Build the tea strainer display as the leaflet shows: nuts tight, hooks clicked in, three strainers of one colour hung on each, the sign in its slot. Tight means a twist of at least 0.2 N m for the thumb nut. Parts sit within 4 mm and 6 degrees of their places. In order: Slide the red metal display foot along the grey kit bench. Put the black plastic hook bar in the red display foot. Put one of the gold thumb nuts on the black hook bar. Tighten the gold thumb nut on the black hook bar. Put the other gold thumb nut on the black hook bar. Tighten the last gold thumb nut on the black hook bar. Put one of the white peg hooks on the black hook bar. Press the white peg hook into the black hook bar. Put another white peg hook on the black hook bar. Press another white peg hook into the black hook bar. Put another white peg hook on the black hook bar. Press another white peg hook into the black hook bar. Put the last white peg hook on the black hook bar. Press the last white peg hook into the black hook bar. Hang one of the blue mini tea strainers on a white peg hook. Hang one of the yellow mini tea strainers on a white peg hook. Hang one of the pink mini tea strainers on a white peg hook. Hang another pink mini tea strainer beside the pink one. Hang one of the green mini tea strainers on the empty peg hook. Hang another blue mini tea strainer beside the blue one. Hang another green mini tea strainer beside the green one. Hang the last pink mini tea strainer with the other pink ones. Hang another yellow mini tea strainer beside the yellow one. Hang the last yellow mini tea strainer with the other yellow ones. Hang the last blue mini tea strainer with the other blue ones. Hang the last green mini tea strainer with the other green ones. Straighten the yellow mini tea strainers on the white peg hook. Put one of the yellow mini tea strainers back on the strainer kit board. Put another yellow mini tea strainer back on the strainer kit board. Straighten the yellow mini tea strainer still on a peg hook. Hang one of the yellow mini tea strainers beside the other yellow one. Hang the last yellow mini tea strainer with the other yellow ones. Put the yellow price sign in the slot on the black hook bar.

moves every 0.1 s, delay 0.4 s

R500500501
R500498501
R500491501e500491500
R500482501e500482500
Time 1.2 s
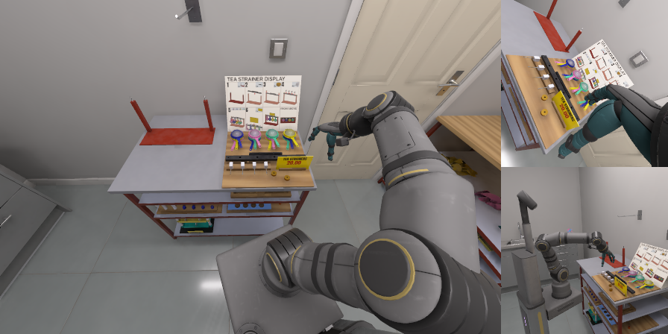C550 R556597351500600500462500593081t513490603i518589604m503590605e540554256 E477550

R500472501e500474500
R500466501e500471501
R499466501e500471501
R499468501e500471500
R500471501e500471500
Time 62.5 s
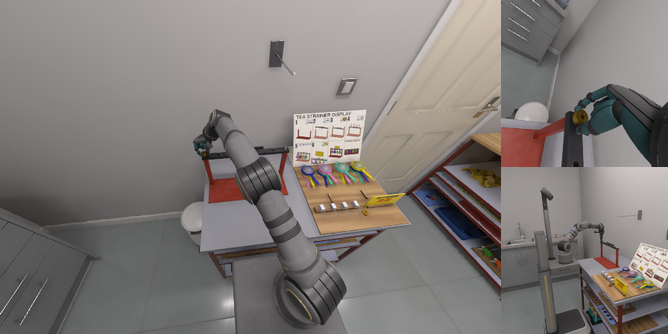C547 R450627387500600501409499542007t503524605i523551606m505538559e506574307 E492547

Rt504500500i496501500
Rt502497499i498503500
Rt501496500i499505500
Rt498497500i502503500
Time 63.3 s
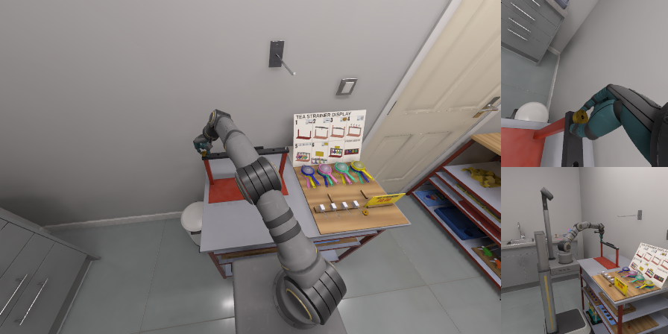C547 R450627387500600501409499542016t513519605i513558606m505538559e506574307 E492547

Rt500511500i501491499
Rt508513499i495488497
Rt511512499i493488496
Rt511508499i494491497
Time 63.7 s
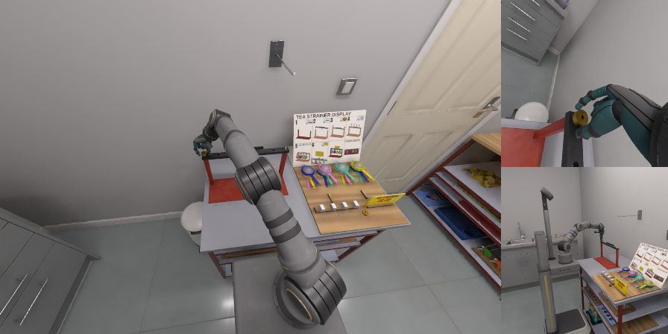C547 R450627387500600501409499542012t499521605i526555606m505538559e506574307 E492547

Rt511507499i494492497
Ri494492497
Rt511508498i493492496
Rt512509497i493492496
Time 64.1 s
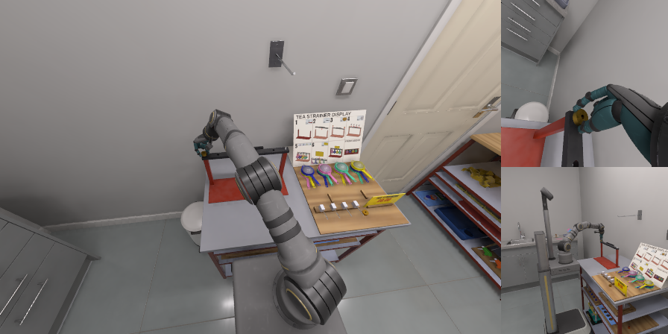C547 R450627387500600501409499542003t500528605i526549605m505538559e506574307 E492547

Rt512510497i493491496
Rt511512496i494490496
Rt510513496
hold
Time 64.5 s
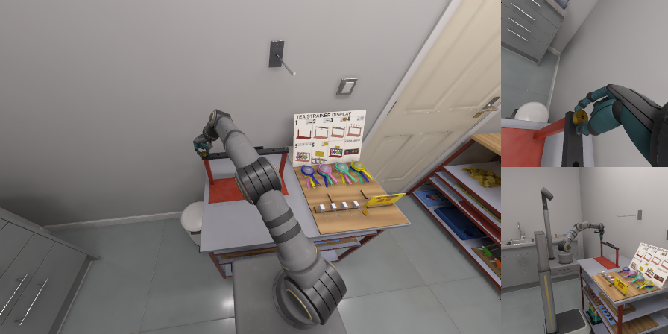C547 R450627387500600501409499542008t504524605i522551606m505538559e506574307 E492547

Rt503499500i498502500
Rt501496500i499505500
Rt499496500i500505500
Rt494498500i505502500
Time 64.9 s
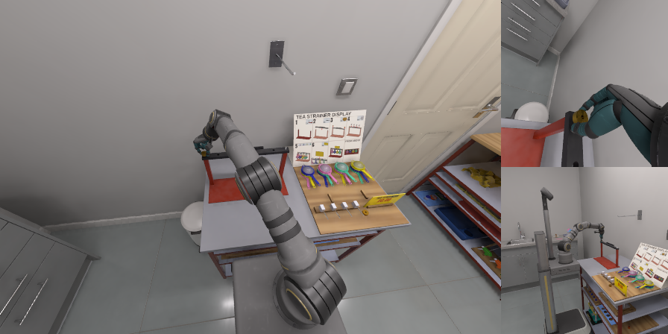C547 R450627387500600501409499542012t512522605i514554606m505538559e506574307 E492547

Rt488502500i511498500
Rt485506500i514494500
Rt488508500i510493500
Rt496509499i504492499
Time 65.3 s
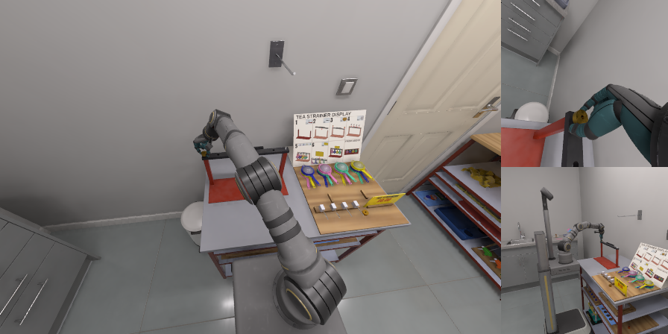C547 R450627387500600501409499542017t513519605i513559606m505538559e506574307 E492547

Rt505512499i497489498
Rt510513499i493487497
Rt511508500i494491498
Ri494492497
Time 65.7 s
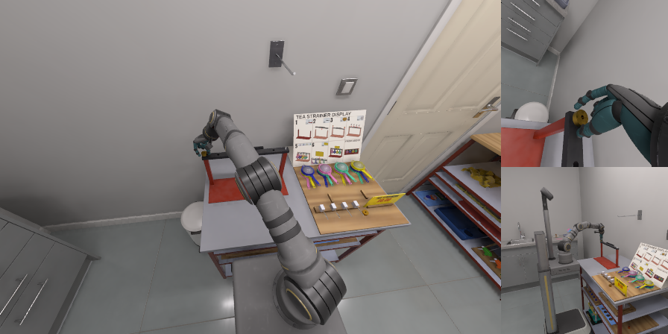C547 R450627387500600501409499542010t498523605i527553606m505538559e506574307 E492547

Rt511507499
Rt511508498i494492496
Rt511509497i493492496
Rt512510497i493492496
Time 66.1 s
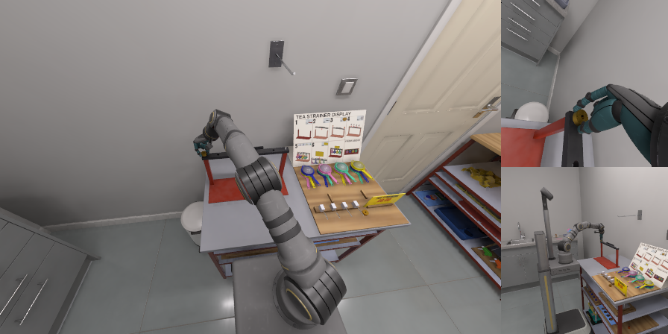C547 R450627387500600501409499542004t501527605i525549606m505538559e506574307 E492547

Rt512511496i494491496
Ri495490496
Rt509513496
Rt503500500i496501500
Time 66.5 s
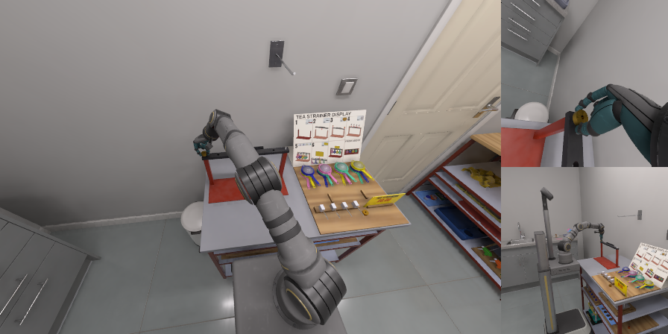C547 R450627387500600501409499542009t505524605i521552606m505538559e506574307 E492547

Rt502497500i498504500
Rt501496500i499505500
Rt497497500i503503500
Rt491500500i509500500
